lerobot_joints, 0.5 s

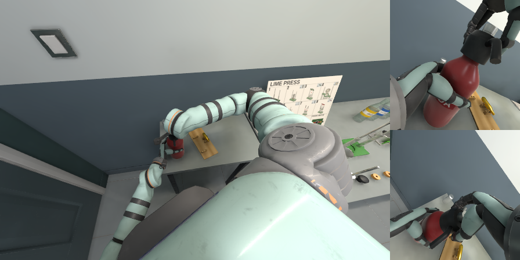R joints 49 54 -61 133 68 -120 132, 394 -164 191, 1 0 -100, 98 -20 1, 44, tips -11 9 100, 18 63 105, 6 69 105. L joints 14 -1 -46 80 -155 12 -125, 384 -178 97, -2 -96 -27, -100 2 -1, 73, tips 13 -2 106, 18 -88 102, 6 -87 106. Torso joints 326. Base. Head -36 52. Camera 77 -45 667, 46 -37 -81, -59 -81 3
{"right_j1.pos": 48.8, "right_j2.pos": 53.8, "right_j3.pos": -61.5, "right_j4.pos": 133.2, "right_j5.pos": 68.3, "right_j6.pos": -119.6, "right_j7.pos": 132.4, "right_grip.pos": 55, "right_thumb_x.pos": -10.6, "right_thumb_y.pos": 9.2, "right_thumb_z.pos": 100.1, "right_index_x.pos": 18.4, "right_index_y.pos": 63.1, "right_index_z.pos": 104.9, "right_middle_x.pos": 6.2, "right_middle_y.pos": 69.1, "right_middle_z.pos": 105.0, "left_j1.pos": 13.8, "left_j2.pos": -1.1, "left_j3.pos": -45.7, "left_j4.pos": 79.7, "left_j5.pos": -154.6, "left_j6.pos": 12.4, "left_j7.pos": -125.3, "left_grip.pos": 90, "left_thumb_x.pos": 12.6, "left_thumb_y.pos": -1.8, "left_thumb_z.pos": 105.9, "left_index_x.pos": 18.5, "left_index_y.pos": -87.6, "left_index_z.pos": 102.2, "left_middle_x.pos": 5.6, "left_middle_y.pos": -86.5, "left_middle_z.pos": 105.9, "t1.pos": 326.2, "forward.pos": 0.0, "left.pos": 0.0, "turn_left.pos": 0.0, "pan.pos": -36.1, "tilt.pos": 51.6}

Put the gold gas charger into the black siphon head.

{"right_j1.pos": 46.0, "right_j2.pos": 62.3, "right_j3.pos": -58.8, "right_j4.pos": 134.3, "right_j5.pos": 59.8, "right_j6.pos": -92.1, "right_j7.pos": 98.7, "right_grip.pos": 96, "right_thumb_x.pos": 11.3, "right_thumb_y.pos": -4.5, "right_thumb_z.pos": 104.2, "right_index_x.pos": 17.7, "right_index_y.pos": 82.6, "right_index_z.pos": 105.3, "right_middle_x.pos": 3.6, "right_middle_y.pos": 86.8, "right_middle_z.pos": 105.2, "left_j1.pos": 13.4, "left_j2.pos": -1.6, "left_j3.pos": -45.2, "left_j4.pos": 79.3, "left_j5.pos": -155.0, "left_j6.pos": 12.5, "left_j7.pos": -125.4, "left_grip.pos": 71, "left_thumb_x.pos": 13.4, "left_thumb_y.pos": -38.9, "left_thumb_z.pos": 102.8, "left_index_x.pos": 17.3, "left_index_y.pos": -69.7, "left_index_z.pos": 105.1, "left_middle_x.pos": 3.9, "left_middle_y.pos": -69.3, "left_middle_z.pos": 105.0, "t1.pos": 326.1, "forward.pos": 0.0, "left.pos": 0.1, "turn_left.pos": 0.0, "pan.pos": -36.0, "tilt.pos": 51.6}
